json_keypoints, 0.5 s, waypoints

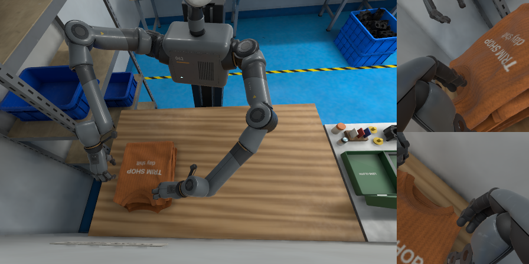R 607 -299 194, -6 -2 -100, 96 26 -6, 41, tips 16 18 124, 26 76 125, 6 76 125, -15 76 121. L 634 -47 106, 4 -23 -97, -21 95 -23, 81, tips 17 2 124, 28 -94 127, 6 -97 125, -17 -95 121. Base. Camera 746 192 957, -45 -17 -87, -21 97 -8
{"right": {"points": [614.0, -296.6, 313.9, 577.4, -306.7, 196.1, 636.4, -291.1, 192.2], "thumb": [16.4, 18.2, 123.6], "index": [26.2, 75.7, 124.6], "middle": [5.6, 75.9, 124.7], "ring": [-15.2, 76.0, 121.2]}, "left": {"points": [628.9, -19.4, 222.7, 623.3, 1.1, 94.3, 644.9, -94.5, 117.6], "thumb": [16.8, 2.1, 123.6], "index": [27.8, -93.7, 127.0], "middle": [5.6, -96.6, 124.5], "ring": [-16.9, -95.3, 120.9]}, "base": [0.0, 0.0, 0.000]}

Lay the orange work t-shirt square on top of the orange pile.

{"right": {"points": [614.0, -296.7, 313.8, 577.2, -306.9, 196.0, 636.5, -291.2, 192.1], "thumb": [16.6, 18.8, 123.6], "index": [26.0, 75.8, 124.6], "ring": [-14.9, 75.2, 121.1]}, "left": {"points": [632.2, -26.5, 205.8, 628.6, -14.5, 79.5, 646.3, -92.9, 98.6], "thumb": [16.8, -6.9, 123.8], "index": [28.4, -95.9, 124.4], "middle": [5.6, -87.6, 124.4], "ring": [-16.6, -86.5, 120.8]}, "base": [0.1, 0.0, 0.000]}
